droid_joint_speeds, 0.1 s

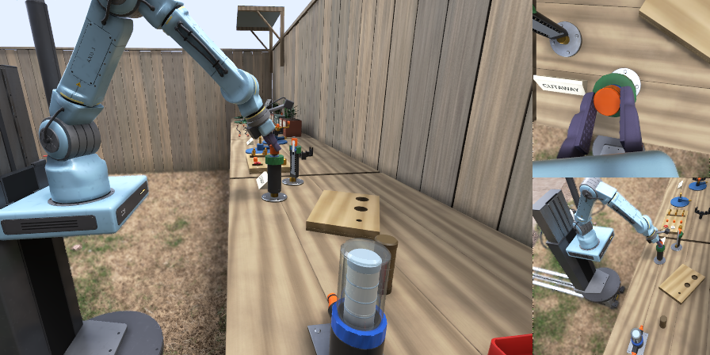R joints 26 31 23 108 5 16 142, 630 -43 163, 51 16 -84, 29 -96 0, 26. Torso joints 508. Camera 508 -841 304, 11 95 -28, 99 -12 -1

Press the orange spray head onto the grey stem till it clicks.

[-0.01, 0.05, -0.01, 0.01, 0.02, -0.07, 0.00, 0.77, -0.001]
